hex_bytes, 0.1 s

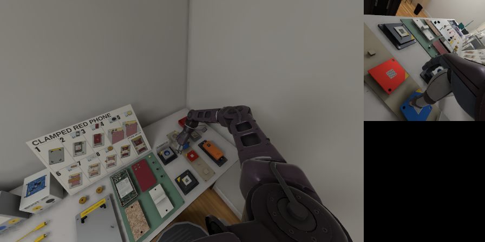R 11 610 397, -2 100 -2, -65 -3 -76, 65, tips 13 0 105, 20 78 105, 5 78 105, -8 34 56, -18 33 51. Base. Head -28 44. Camera 658, 0 70 71, 100 0 0

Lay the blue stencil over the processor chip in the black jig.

7A17B37FC7F37FF8F3320800800800800800800800800800800800800800800800800800800800800
